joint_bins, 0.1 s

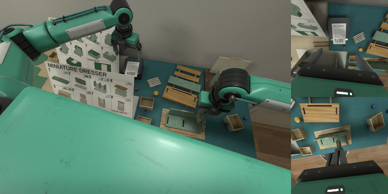R joints 73 44 -91 133 -108 89 -97, 388 -146 203, 1 0 -100, 11 -99 0, 5. L joints 65 50 -68 107 75 -97 54, 557 260 232, 0 0 -100, 0 -100 0, 110. Torso joints 715. Base. Camera 116 21 724, 44 15 -89, 32 -95 0

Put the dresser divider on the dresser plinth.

123 121 123 130 119 129 138 0 128 128 128 128 128 128 128 255 128 128 128 128
